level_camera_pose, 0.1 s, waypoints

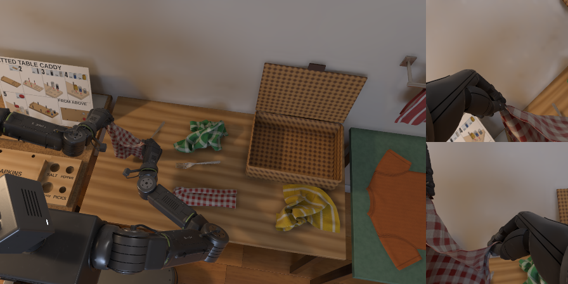R -254 1199 607, -45 52 73, 56 -48 68, 0, tips 12 38 103, 19 41 105, 4 42 107, -10 38 102, -23 40 92. L -363 1098 643, 13 91 39, -28 41 -86, 0, tips 12 -37 105, 18 -44 106, 3 -43 106, -10 -38 102, -23 -40 92. Base. Camera 1420, 1 89 45, 100 -1 0
R436800402455552573556452568000t500500500i500500500m500500500r500500500l500500500 L409775411513591539472541414000t500500500i500500500m500500500r500500500l500500500 B500500500

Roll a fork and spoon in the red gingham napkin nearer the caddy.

R438797401454557568539444573001t505526485i496483491m500487493 L404778410512591539473541413000t506465479i497523489m501511494r500499500l499499500
